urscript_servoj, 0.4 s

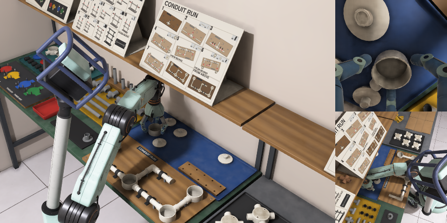R joints -48 29 64 -11 77 -70, 434 419 31, 1 0 -100, -50 87 0, 74, tips 0 -45 146, 39 23 147, -39 22 147. Torso joints 17. Base. Camera -88 -1115 1294, 29 76 -58, 93 -36 0
servoj([-0.8388, 0.5102, 1.1220, -0.1938, 1.3413, -1.2268])
rq_move(123)
set_thumb([0.000, -0.045, 0.146])
set_index([0.039, 0.023, 0.147])
set_middle([-0.039, 0.022, 0.147])
set_torso([0.017])
set_base([0.000, 0.000, 0.0000])

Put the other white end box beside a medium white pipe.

servoj([-0.8360, 0.5207, 1.1087, -0.1877, 1.3547, -1.2314])
rq_move(122)
set_base([0.000, 0.000, -0.0003])
